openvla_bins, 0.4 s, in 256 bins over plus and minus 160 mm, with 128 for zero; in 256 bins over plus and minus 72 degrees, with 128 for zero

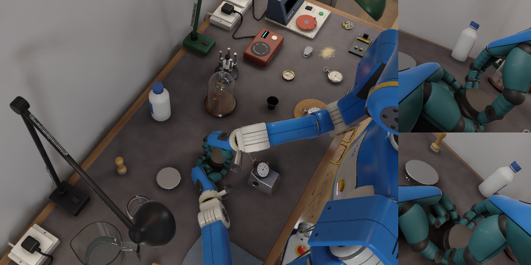R 59 73 1459, 1 53 85, -79 -52 34, 49, tips 18 15 124, 23 77 125, 6 80 126. L 51 89 1474, 49 -49 72, 85 45 -28, 34, tips 14 -11 124, 15 -75 125, 6 -45 62. Camera 1309, -1 -53 -85

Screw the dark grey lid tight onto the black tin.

128 128 128 128 128 128 192 126 109 129 129 143 129 128 144 129 128 128 128 128 128 128 51 128 126 127 128 130 127 128 128 128
